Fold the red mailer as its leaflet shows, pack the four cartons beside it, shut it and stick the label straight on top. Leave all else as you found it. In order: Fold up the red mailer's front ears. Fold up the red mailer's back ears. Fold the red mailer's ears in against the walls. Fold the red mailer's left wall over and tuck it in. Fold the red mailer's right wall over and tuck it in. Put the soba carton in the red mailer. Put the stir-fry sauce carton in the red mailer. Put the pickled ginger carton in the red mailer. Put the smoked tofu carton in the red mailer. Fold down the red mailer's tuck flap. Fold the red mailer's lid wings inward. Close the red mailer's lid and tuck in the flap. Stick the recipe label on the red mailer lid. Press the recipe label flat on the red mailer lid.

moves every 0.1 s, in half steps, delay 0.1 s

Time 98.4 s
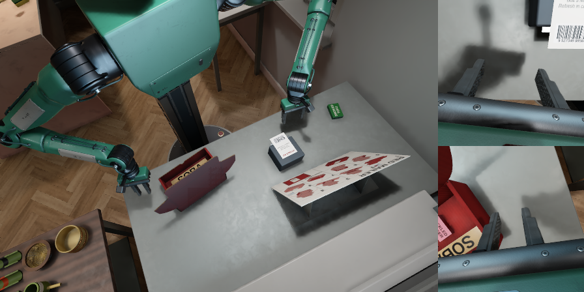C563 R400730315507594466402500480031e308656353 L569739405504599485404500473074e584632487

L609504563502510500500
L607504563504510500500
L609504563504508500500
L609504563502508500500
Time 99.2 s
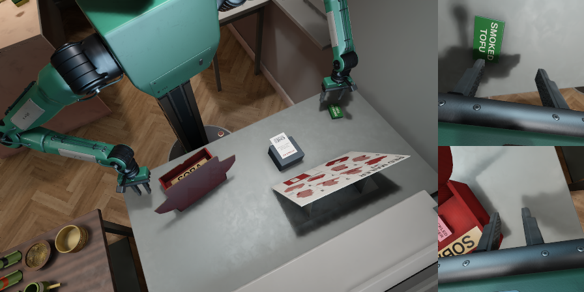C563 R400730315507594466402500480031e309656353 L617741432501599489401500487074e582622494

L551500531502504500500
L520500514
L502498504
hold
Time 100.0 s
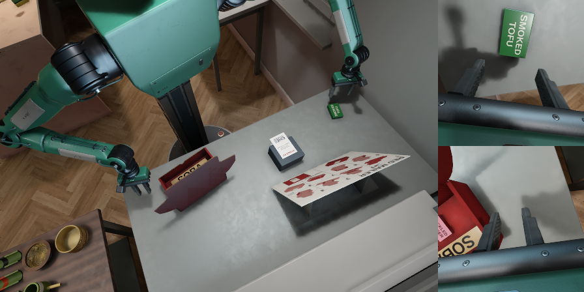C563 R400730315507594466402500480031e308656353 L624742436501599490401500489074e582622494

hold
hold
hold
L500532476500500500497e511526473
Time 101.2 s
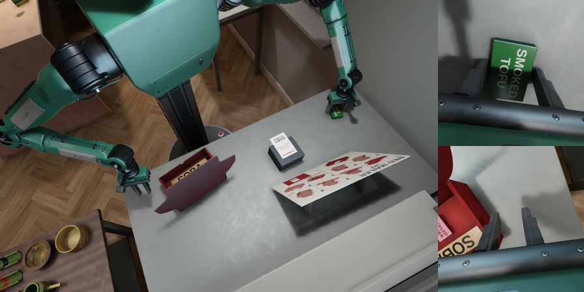C563 R400730315507594466402500480031e309656353 L624763426501599490401500487062e585639480

L498496500500500500497
hold
L498498500500500498497
hold
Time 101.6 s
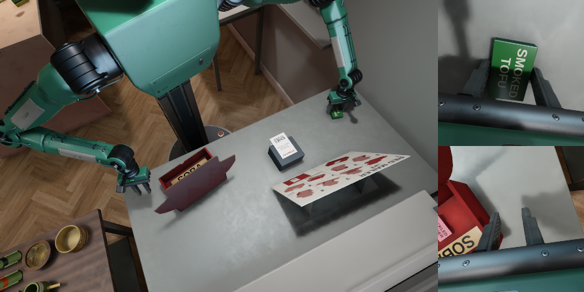C563 R400730315507594466402500480031e309656353 L624763426501599490401500487056e585639480

L498498500500500500497
hold
L498498500500500500497
hold
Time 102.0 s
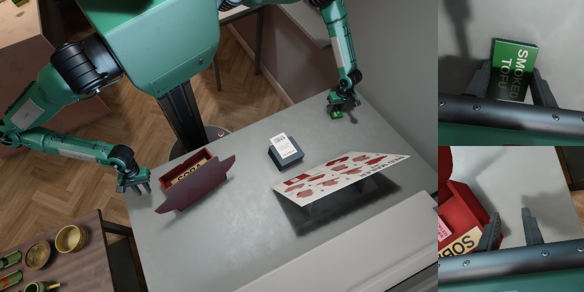C563 R400730315507594466402500480031e309656353 L624763426501599490401500487052e585639480

hold
L498498502500500500497
L500498502
hold
hold
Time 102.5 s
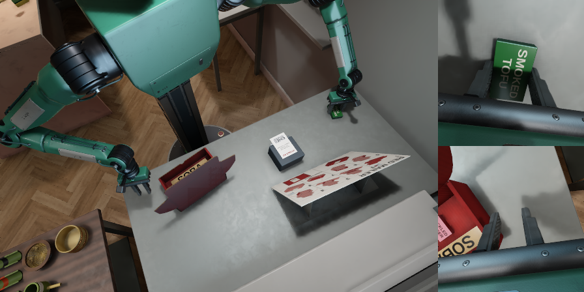C563 R400730315507594466402500480031e309656353 L624763426501599490401500487050e585639480

hold
L498472500500500500497
L498448500
L500438500
L498444500
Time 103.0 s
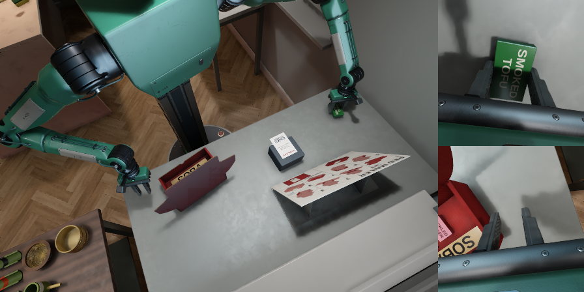C563 R400730315507594466402500480031e309656353 L624756426501599490401500487048e585634484

L498464500
hold
L498496500
hold
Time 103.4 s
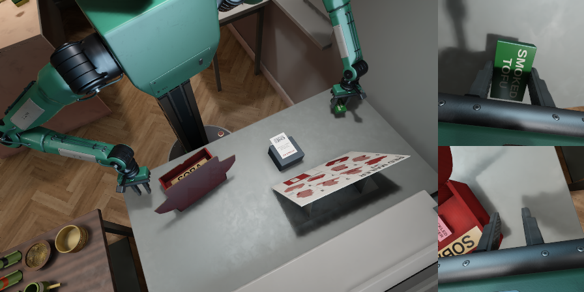C563 R400730315507594466402500480031e309656353 L624750426501599490401500487048e585631486

B499500499
B491499494
B477497485
B462495476
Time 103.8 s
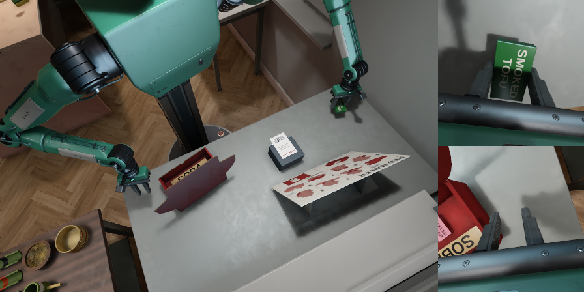C563 R398730317506594466402500482031e304656359 L623751425501599490401499488048e583631486

B452493470
B450493468
B455494471
B466496478
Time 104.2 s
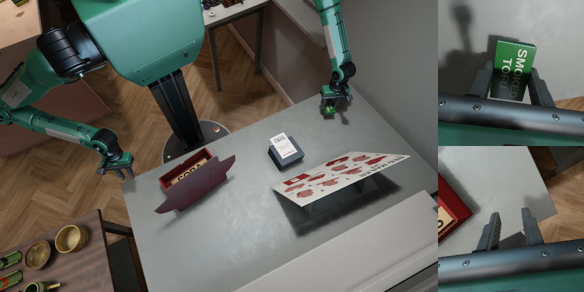C563 R373730338504594465400501491031e284656387 L607749424500599489400500497048e574631487

B483498488
hold
hold
hold
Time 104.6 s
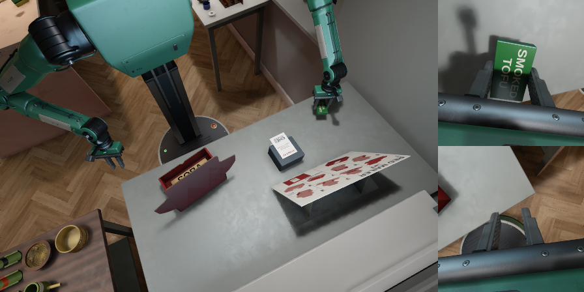C563 R367730344503594465400500494031e281656393 L603750423500599490400500500048e573631487

hold
hold
hold
hold
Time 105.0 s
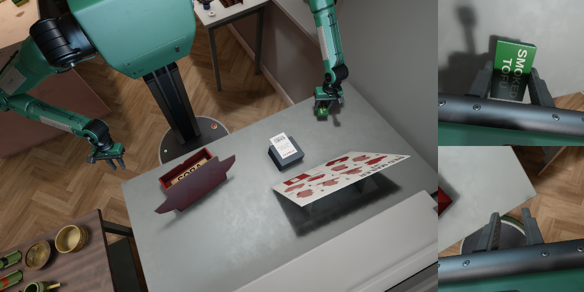C563 R367730344502594465400500494031e281656393 L603750423500599489400500500048e572631488

hold
hold
L492496501
L467490493500498500500
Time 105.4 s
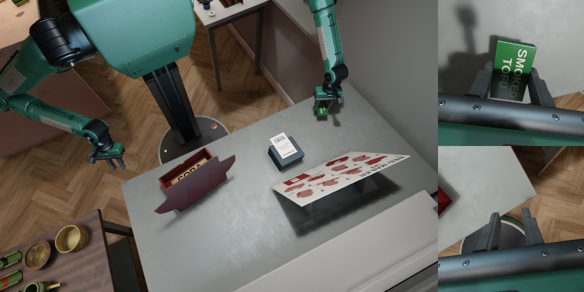C563 R367730343502594466400500494031e281656393 L603750423500599490400500500048e572631488

L438484484500494500500
L411478473500492500500
L392474467500490500500
L382472466500488500500
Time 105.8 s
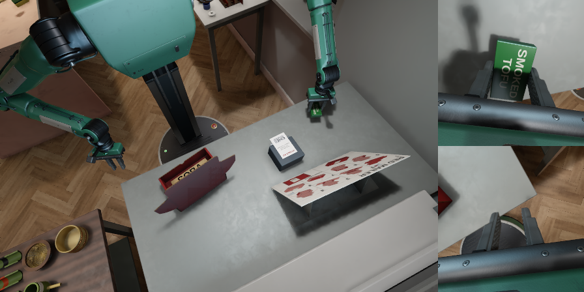C563 R367730344502594465400500494031e281656393 L589747418500599490400500496048e572629490

L384472468500488500500
L384474468500490500500
L382474466500490500500
L384474466500488500500
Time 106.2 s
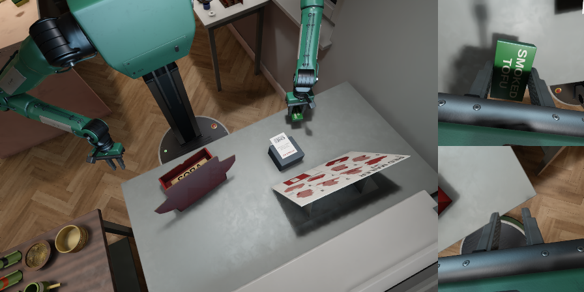C563 R367730344502594466400500494031e281656393 L563742411502599490401500487048e572631488

L384474466500488502500e503528470
L382474466500490502500
L386472466500490500500
L386474468500488500500
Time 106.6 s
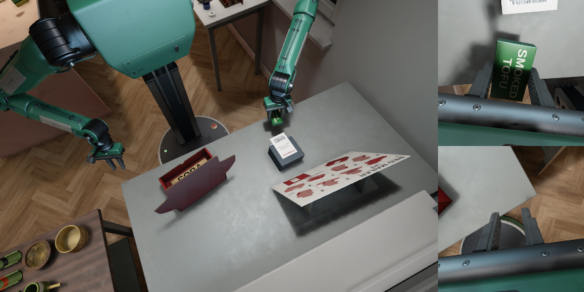C563 R367730343502594466400500494031e281656393 L538736403502599490402500479048e572640480

L386476466498488500500
L387480457498490500500e484570425
L392484451500490502500e477572412
L396488444500490502500e466576405
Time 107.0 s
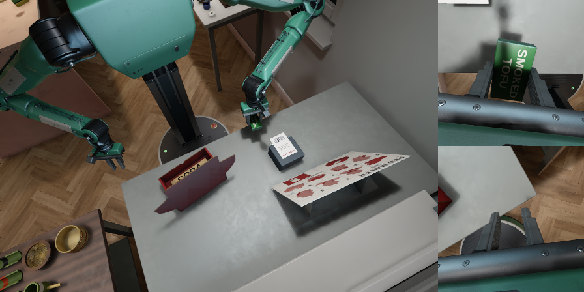C563 R367730344502594466400500494031e281656393 L513732394503599490404500471048e568655465

L399494440500490500500e455576400
L404498432500490500500e447572395
L408502425500488500500e439566394
L411506421500488500500e431560397
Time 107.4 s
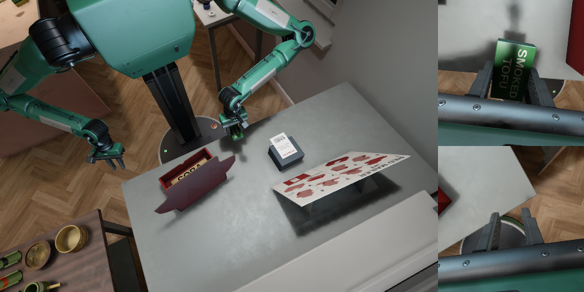C563 R367730343502594466400500494031e281656393 L491731379504599490407500463048e557671442

L413506417498490500500e425550399
L415508416498490500500e422540404
L413508417500490502500e418532406
L413508417500490502500
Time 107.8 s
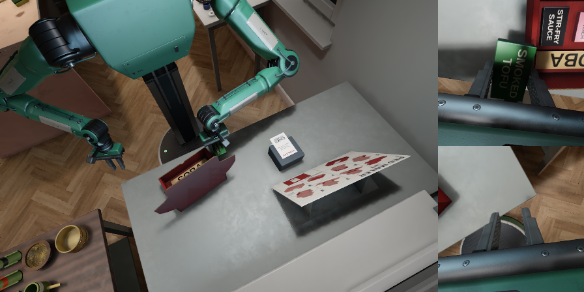C563 R367730343502594466400500494031e281656393 L472734360505599491411500455048e540680420

L415508416498490500500
L417508416498490500500
L417508416498488500500e406502423
L415508416498488500500e404494426
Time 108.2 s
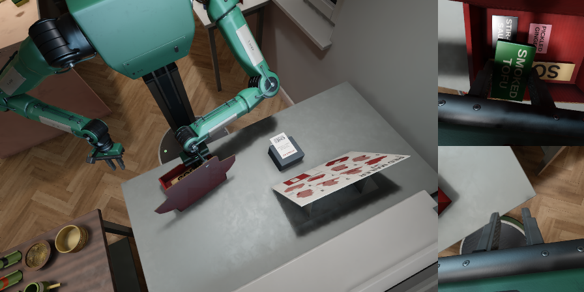C563 R366730343502594466400500494031e281656393 L453736341505600492415500448048e519683403

L417506420498490500500
L431506433498492500500
L448504449498494500500
L475500472
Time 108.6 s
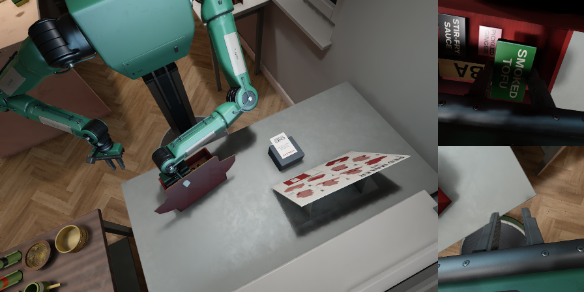C563 R366730343503594466400500494031e281656393 L436738324507599492419501442048e499681391

L495498492
hold
hold
hold
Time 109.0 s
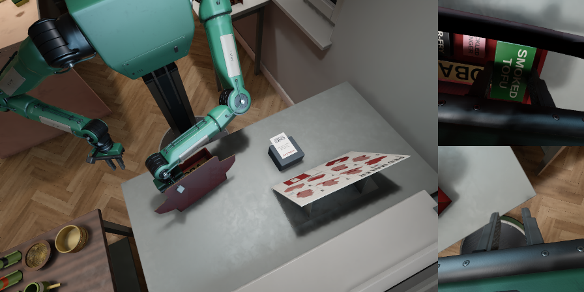C563 R367730343503594466400500494031e281656393 L434738322506599492419500441048e498681390

hold
L502498504
hold
hold
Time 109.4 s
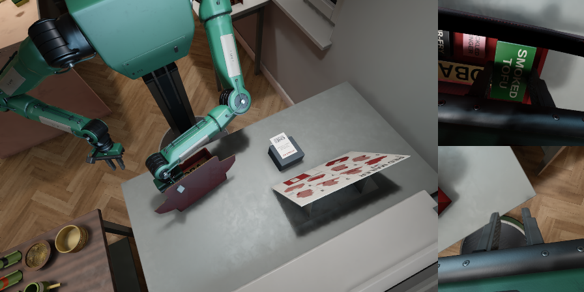C563 R366730343503594466400500494031e281656393 L434738322506599491419500441048e499681390

hold
L508520497
L516546494500502500500
L516568494e490508505
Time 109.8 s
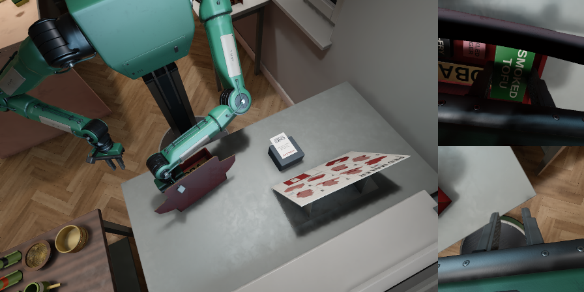C563 R367730343503594466400500494031e281656393 L435742321506599492419500441048e498682391

L512578495e484508506
L506570499
L502554502
L500536500
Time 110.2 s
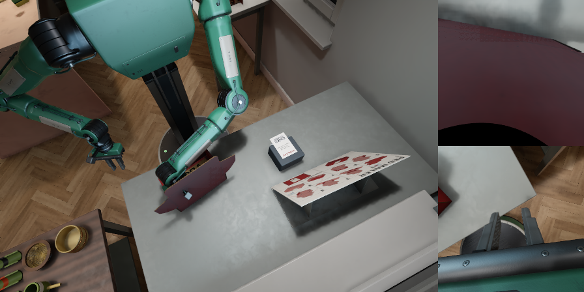C563 R367730343503594466400500494031e281656393 L438758320506599492419500442048e494684393

L500522502
hold
L500500502
hold
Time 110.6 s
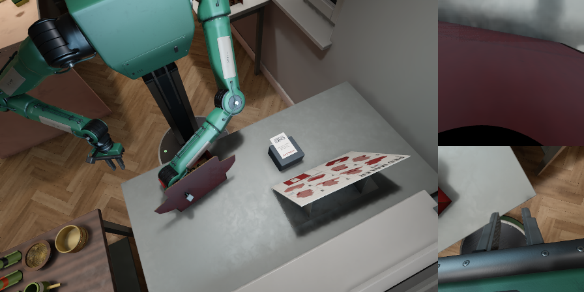C563 R367730343503594466400500494031e281656393 L437763320506599492419500442048e493685393

hold
L502498502500500500508
hold
hold
hold
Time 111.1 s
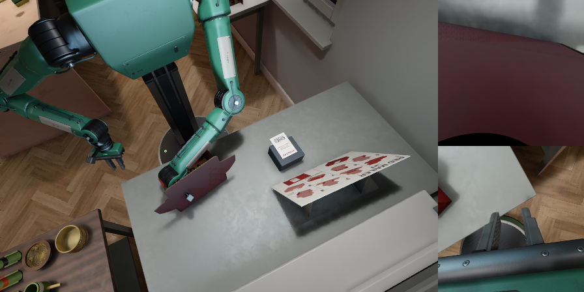C563 R367730343503594466400500494031e281656393 L438763320506599492419500442056e493685393

R504496500502500498540 L500492504
R523488488509504489540 L497470506
R543478471516510480540 L495446511
R564466455525516469540 L493422515e527488491
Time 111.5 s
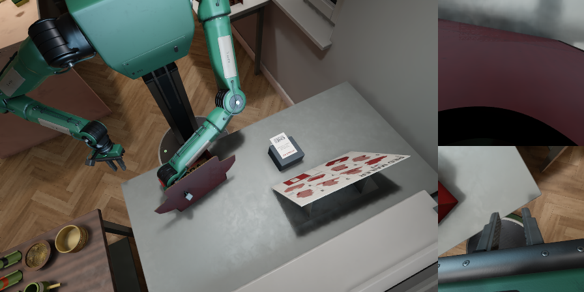C563 R371728340509595472400509498034e282658389 L437757321506599491419500442056e495684393

R579458446530518463540 L492404517e529482487
R586454441532520460540 L492398517
R588452441534520458528 L496406523498494502500
R586450441534520458500 L522440536491478507500
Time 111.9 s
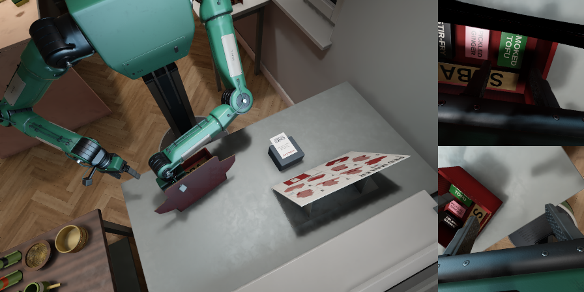C563 R389719327534594492408535518102e290667377 L435736324506599491420499441056e501682392

R586448441534520458500 L547474549485460514500
R587448443532518458500 L562494558484450516500e567538584
R586448441532518458500 L566498557482448516504e564536594
R584446437534520456500 L566500557480448516500e557536603
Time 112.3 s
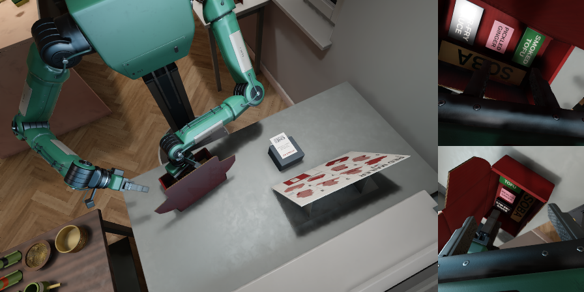C563 R408708313561579507427553542102e304678367 L447732336500598479445482418060e516689409

R582448439532520458500 L566502557480448516500e549532607
R580456454527518465500 L566500557480446518500e544526612
R576464472521514472500 L566500555482448516500e538518613
R571482503512508483500 L557510548483456514500e526512600
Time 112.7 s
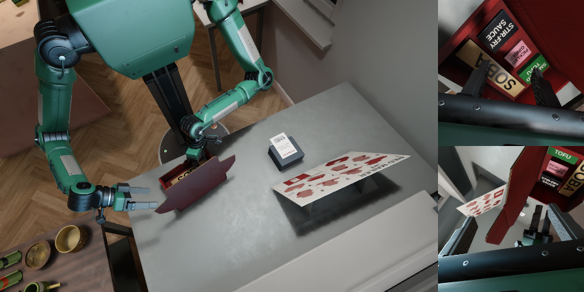C563 R426698302581557512449559563102e320688361 L462733348499593464484464408060e526695434

R568498531505504493500 L546522539487464511500e517510583
R563506546 L525532524492480505500
R559508546 L509536509
R550508539 L500532502
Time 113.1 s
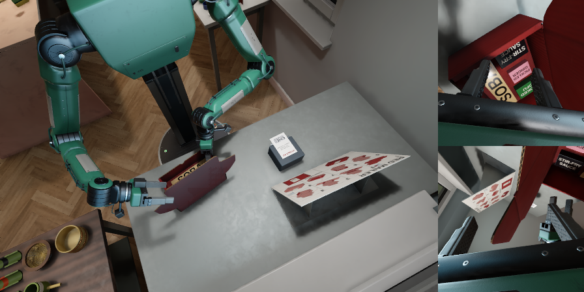C563 R440699309583554512452559565102e328694363 L468739353501591458502458409060e527697446

R539506530 L500520500
R522500518 L500514500500500500500
hold
R500500502
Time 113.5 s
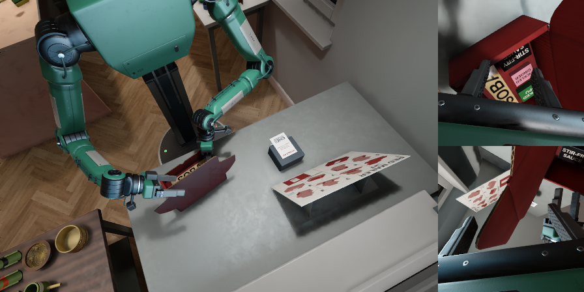C563 R445700313583554512452559565102e331695364 L468740353501591458502458409059e527697447

L500512500
hold
hold
R502496502
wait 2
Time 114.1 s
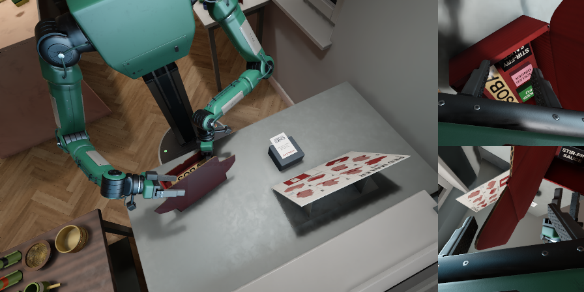C563 R445700313583554512452559565102e331696364 L468740353501591459502459409059e527697446

R500498502
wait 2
R498500502496500496460
R498502502491500493460
R496502500487500489460
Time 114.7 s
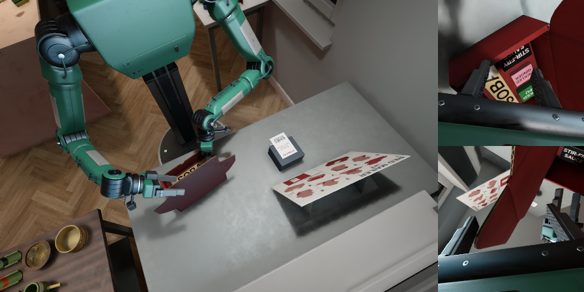C563 R445700314585552510454562563078e331696365 L468740353501591459502459409059e527697446

R494506501483500488460
R492520501480500486460
R492534501478500484467
R496530496476500480500
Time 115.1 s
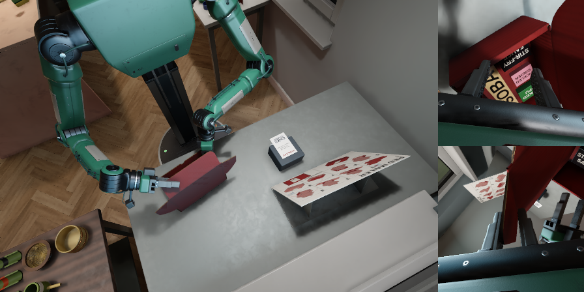C563 R444701315590544503461576552006e328697373 L468740353501591458502458409059e527697446

R496508498469500475500
R496504504463500472500
R496504504458502468500
R498504500458502468500
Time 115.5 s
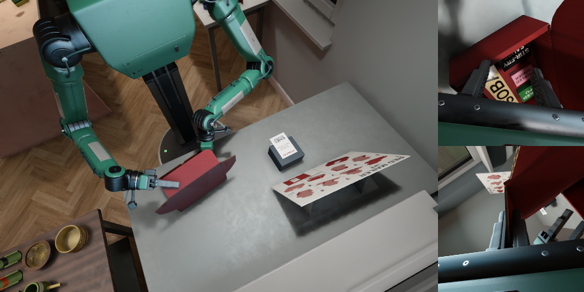C563 R443702315597524494478593529007e328700385 L468740353501591459502459409059e527697446

R498504500458500468500e541522562
R500504498458500468500
R500502498456502466500
R500500498454502465500
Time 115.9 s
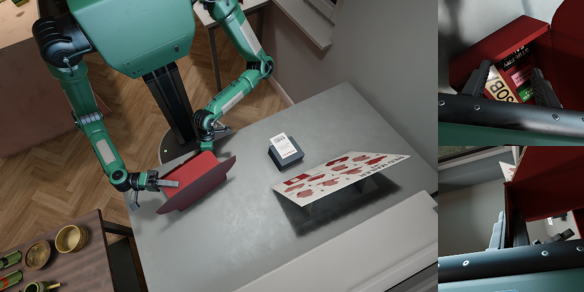C563 R443704315600499490501600498007e339705398 L468740353501591459502459409059e527697446

R500498498454502467500
R500496500461502470500
R500494500469502475500
R500494500482500486500
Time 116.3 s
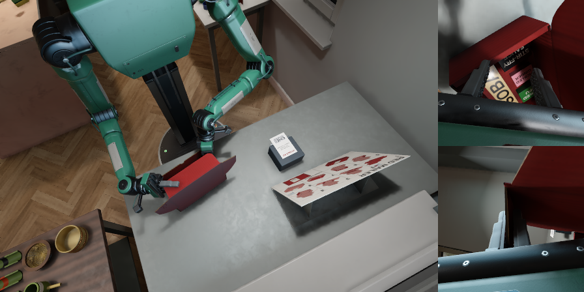C563 R443705315597477493520594471008e351708402 L468740353501591459502459409060e527697446

R500492500493500493500
hold
hold
R492488499509500505540 L496486502
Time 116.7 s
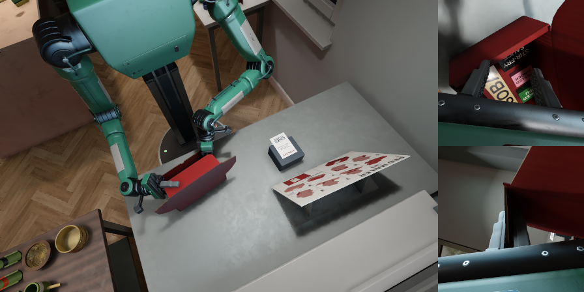C563 R443706315597475494522593469007e352708402 L468740353501591459502459409059e527697446

R482486498519500512540 L494462503498502498500e507494489
R466488498528500519540 L502450504493516491500
R449492493533498523538 L515450507490532481500
R429490477530498521500 L529462511487548473500
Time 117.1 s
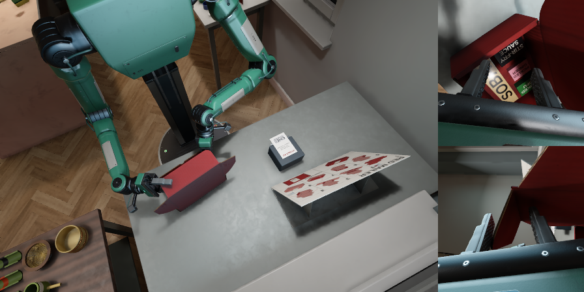C563 R436703313599491491508599489070e339705400 L469731354502589455488455411060e532694445

R420492462524500520500 L537474510485558467492e575450506
R428496465512498517500 L543480510482562466500e579440508
R443500474498492516500 L543482508482564466500e576436512
R458508480474484521500 L541482506484562465500e570436513
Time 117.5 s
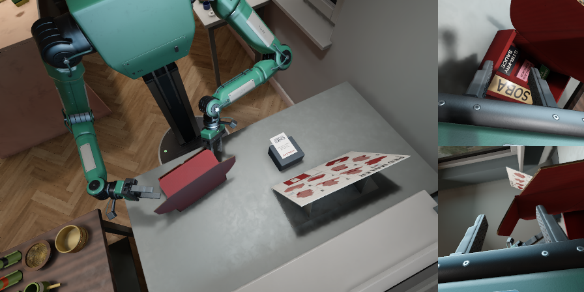C563 R421702306600505493495600498070e324698392 L478726355500583444439455434052e548682447

R468514485452476523482 L540482502484562465500e564434511
R479516490450474521500 L540486496485560467500e557434510
R485516491454476521500 L539486492483560468500e553434509
R491518491452476521500 L539486488482562466500e549432503
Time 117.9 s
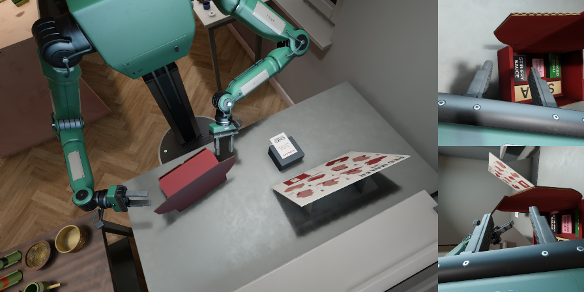C563 R415706303597522506482591462052e319694382 L487723354492576435408470476052e561667449

R493520491450476521500 L537488486484560465500e544432497
R495524488446474524500 L536490482485560467500
R499526486442472524500 L530492477487556469500
R502528484440472526500 L509498467490538479500
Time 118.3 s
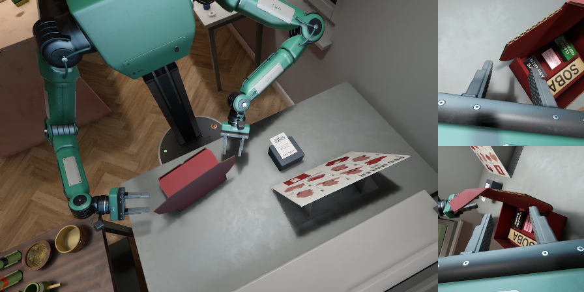C563 R415711300590542512480564426052e317691372 L494721350481572433403494522052e569653448

R502528482440472526500 L487504457495520488500
R502526482442470526500 L477508456
R504526481442472524500 L478506462
R510524483448476521500 L486504479500500500500
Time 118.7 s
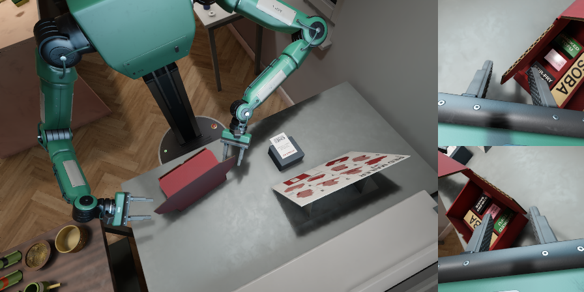C563 R416718295577563507491522403052e316688365 L491723341478571433405500531052e567654438

R519520490460480518500
R534514500475488511500
R545512507488494505500
R545508511
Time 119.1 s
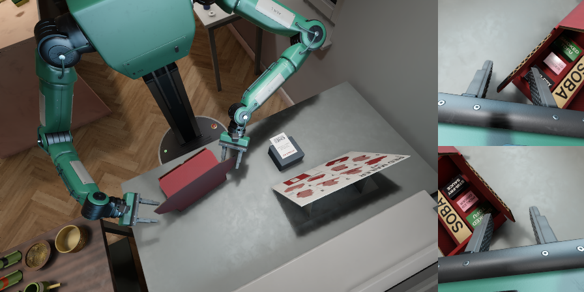C563 R422722294571571501501500400052e320688361 L490723340478571433405500531052e566655437

R537506510
R521502506
R506500503
hold
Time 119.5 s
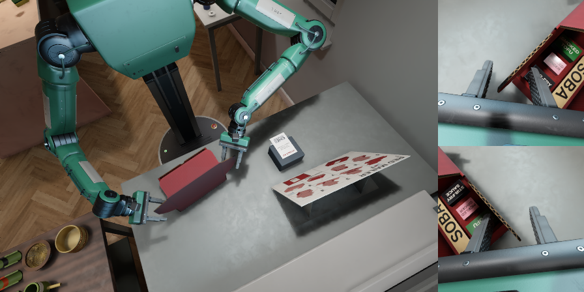C563 R428723295571571501501501400052e323690360 L490723340478571433405500531052e566655437

hold
R497500508500522500500 L500498504500484500500
R493500515500542502500e496520555 L499498508500468502500e481536506
R490498519500552502500e504530574 L493498515500454502500e470552501
R490498515500558500500e519536583 L494496517500444500500
